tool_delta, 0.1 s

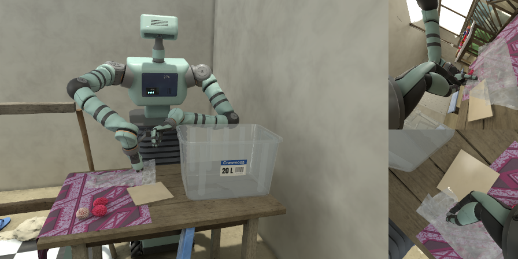R -222 428 1037, -9 55 83, 28 81 -51, 0, tips 11 35 104, 15 42 105, 5 38 53. L -164 354 1108, -9 81 -58, 61 51 61, 0, tips 11 -38 103, 18 -43 106, 3 -42 105. Camera 1109, 0 24 97, 100 -2 0

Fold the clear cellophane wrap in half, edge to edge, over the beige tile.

R497511501499500502500t503512496i501489496m500500500 L500500500t502499500i500502499m501502499
